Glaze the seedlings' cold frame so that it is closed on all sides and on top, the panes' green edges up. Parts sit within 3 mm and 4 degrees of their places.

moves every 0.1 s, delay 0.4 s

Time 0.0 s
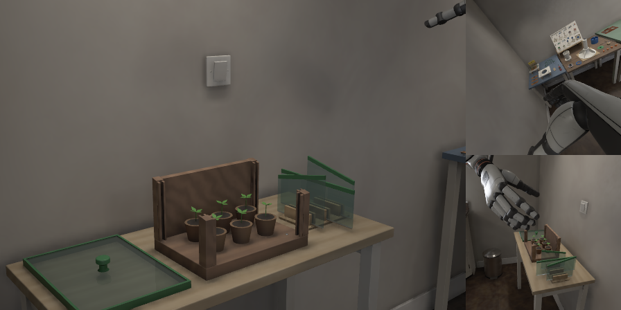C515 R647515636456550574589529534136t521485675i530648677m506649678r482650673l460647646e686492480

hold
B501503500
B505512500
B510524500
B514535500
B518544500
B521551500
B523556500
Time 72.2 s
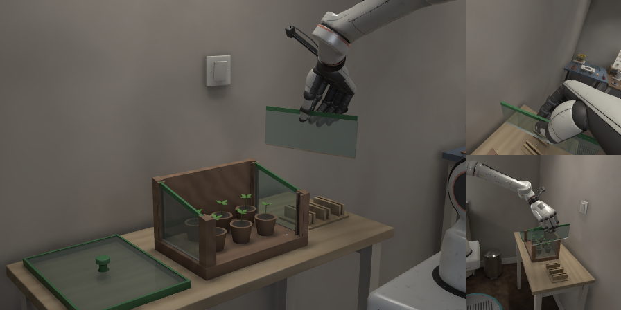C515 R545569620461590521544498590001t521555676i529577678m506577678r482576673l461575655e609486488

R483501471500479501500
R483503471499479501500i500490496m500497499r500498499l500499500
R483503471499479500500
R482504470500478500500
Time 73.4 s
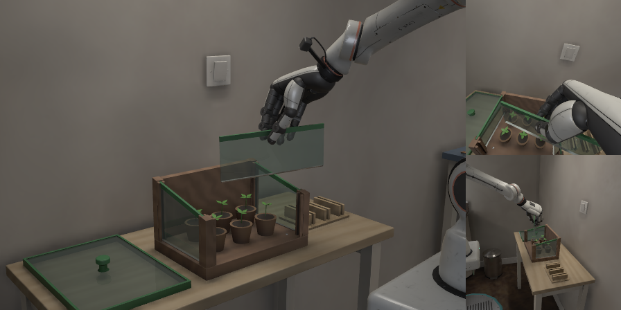C515 R519575577463591480446496584001t522555676i530577678m506577678r482575673l461574655e614486480

R500508497
hold
hold
hold
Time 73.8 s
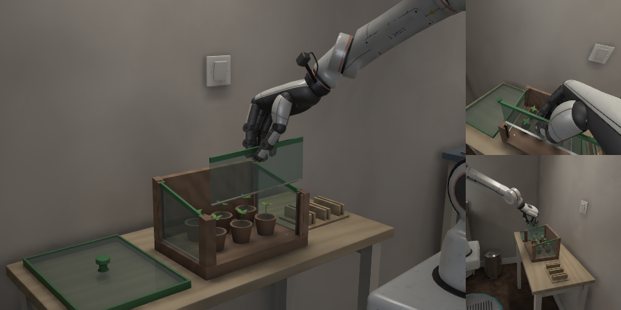C515 R512582566466590475434496575001t522555676i530577678m506577678r482575673l461574655e613486482

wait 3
R501499500
R502499500
R502500500
R501502500500500499500
R501504500t500514495i499491497m500498499l500499500
R501505500
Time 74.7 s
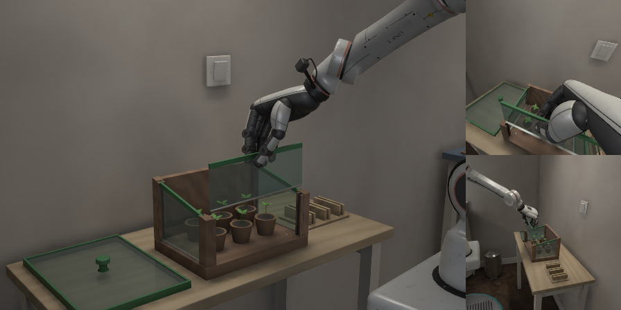C515 R512583566466590474434497575001t522555676i530577678m506577678r482575673l461574655e613486482

R501506500
R500505500
R499503499
R499502498
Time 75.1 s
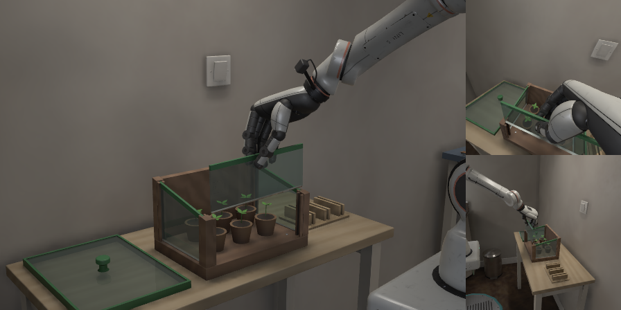C515 R513585566467591474434497575001t522555676i530578678m506577678r482575673l461574655e612486483

R500503499500500501500
R502504501499500502500
R503505502498500502500
R503504501499500502500
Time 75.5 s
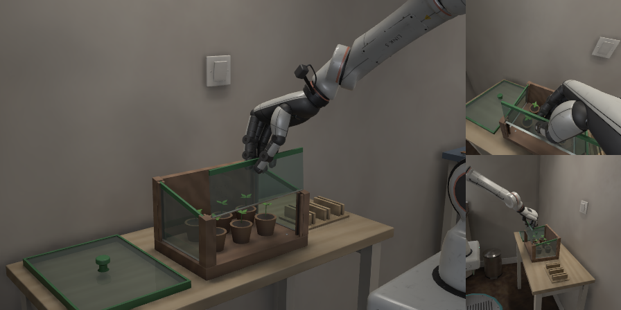C515 R512587565467591474434497575001t522555676i530578678m505577678r482575673l461574655e612486484

hold
R501500500
Rt499513495i500489496
hold
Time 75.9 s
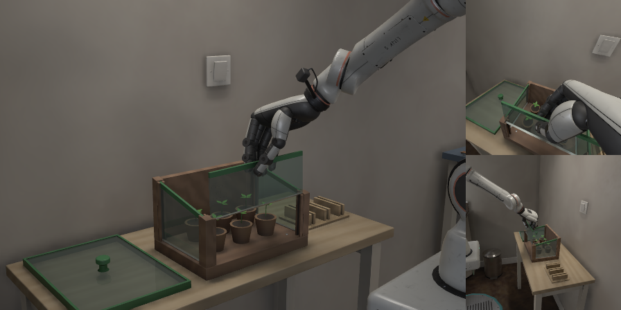C515 R513589566464589473434497575001t522555676i530578678m505577678r482575672l461574655e611486485

R501496500
R501490500500500499500
R501485500501500498500
R500483500502500498500
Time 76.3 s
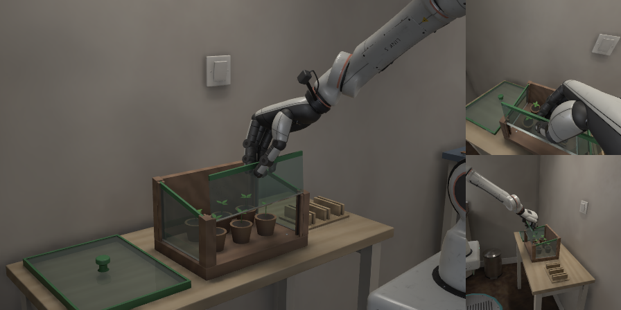C515 R513589566464589473434496575001t522555676i530577678m506577678r482575672l461574655e611486485

R500486500
R501493500
R501498500
hold
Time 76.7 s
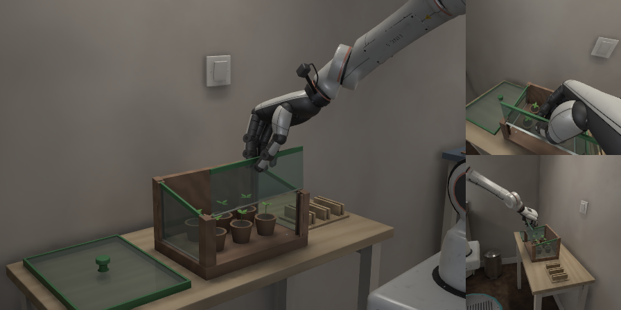C515 R513584566466590474434497575001t522554676i531577678m506577678r482575673l461574655e613486482

hold
hold
hold
hold
hold
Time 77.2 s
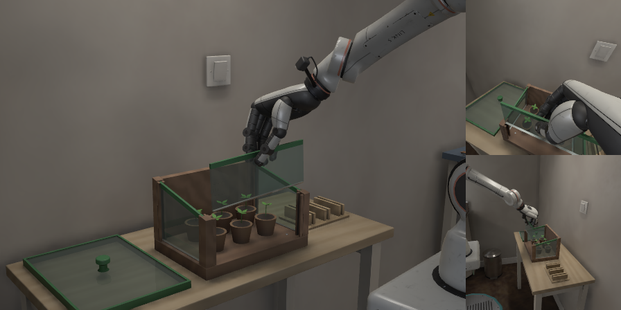C515 R513582566466590474434497575001t522554676i531577678m506577678r482575673l461574655e613486482

R501500499500500501500
R501501499
R501502500500500502500
R501502501
R501504500
R500504500
R500505500
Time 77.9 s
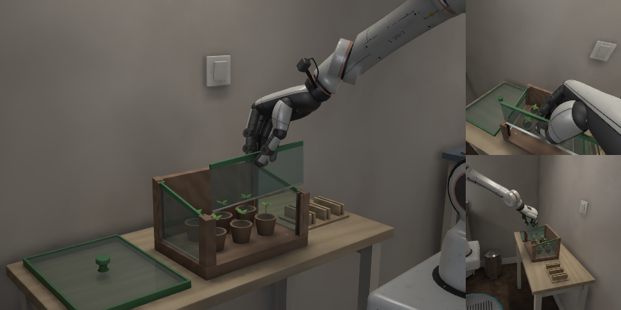C515 R513583566465590474434496575001t522554676i531577678m506577678r482575673l461574655e613486482

R501505500
R501505499
R499503498
R498503498t498513496m500499500l501499499
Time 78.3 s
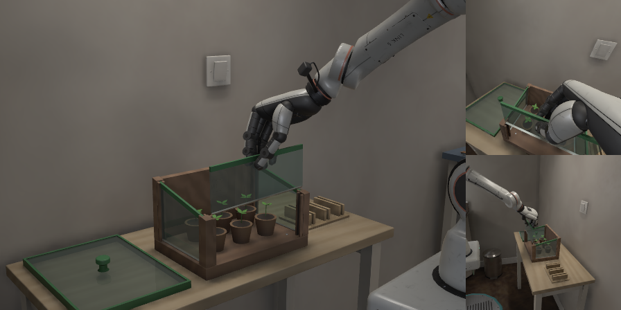C515 R513585566464590474434495575001t522554676i531577678m506577678r482575673l461574655e612486483

R500503500499500501500
R502504501498500502500
R503505502498500502500
R502503501499500502500
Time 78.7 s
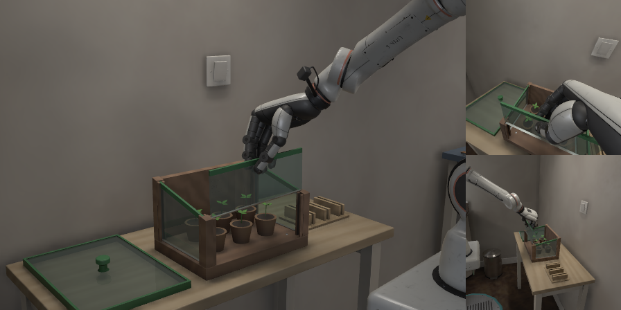C515 R512587565464590474434495575001t521554676i531577678m505577678r482575673l461574655e612486483

R501501500
hold
Rl500501500
hold
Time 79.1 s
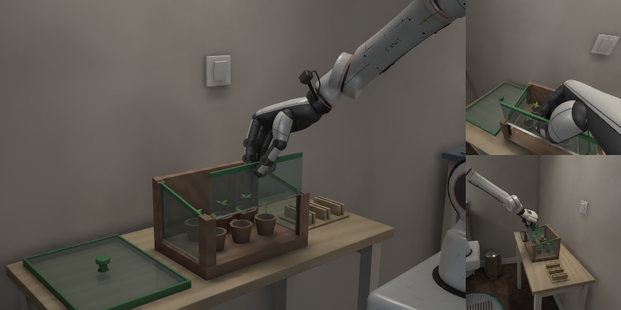C515 R513589566462588472434495575001t521554676i531577678m505577678r482575673l462573654e611486485

R501504500499500500500
R502512501
R502522502499500501500
R502530501499500501500
R501534500
R501535500
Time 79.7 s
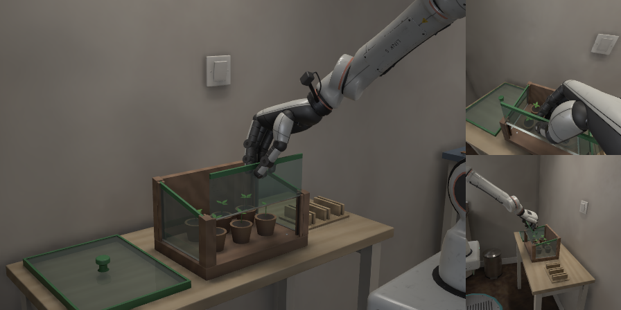C515 R513591566462588472434496575001t521554676i531577678m505577678r482575673l462574654e610486487

R501530500
R501523500
R501516500
R501511499t499513496i499491497l500501500
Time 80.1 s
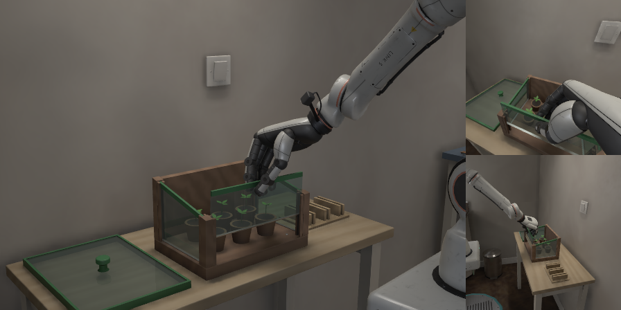C515 R513604566461587470434496575001t521554676i531577678m505577678r482575673l462574654e604487496

R501506499t499506499i499496499m500499500r500499500
Rt500499500i500500499m500501500r500501500l500499500
Ri500501500l500501500
Rt500499500i500502500m500502500r500502500l500502500
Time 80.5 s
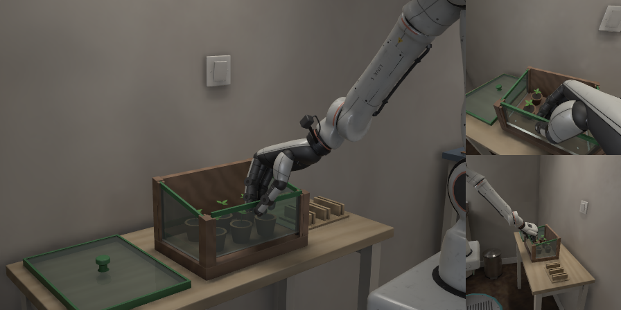C515 R513614566461587470434496575001t521554676i531577678m505577678r482575673l462574654e601488501

Rt500498500i500502500m500503500r500503500l500503500
Rt500497500i500503500m500504500r500504500l500504500
R500500500t500496500i500505500m500505500r500507500l500509500
Rt500498500r500506500l499509501
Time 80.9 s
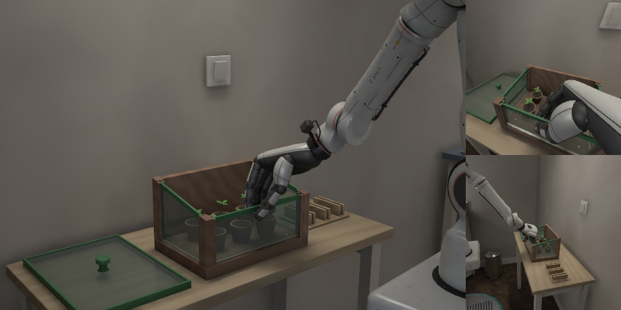C515 R513615566461587471434496575004t521552677i530579678m505578678r482576673l462575654e601488502

Rl499507501
hold
hold
R501491500t500498500i500502500m500503500r500503500l500503500
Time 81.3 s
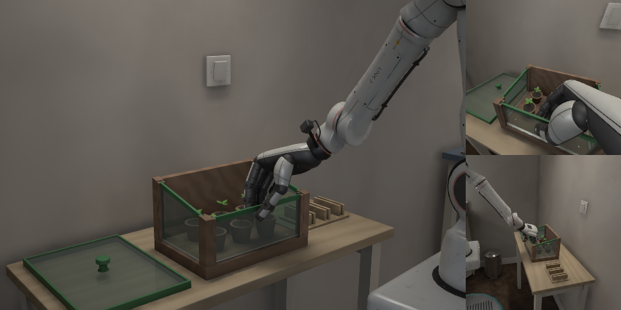C515 R513615566461587471434496575012t521549677i530583678m505583678r482582673l462583654e601488502

R501480500m500502500r500502500
R501467500t500493500i500507500m500507500r500507500l500507500
R500457499t500488500i500511500m500511500r500511500l500511500
R497447498500501500500t500488500i500511500m500511500r500511500l500511500
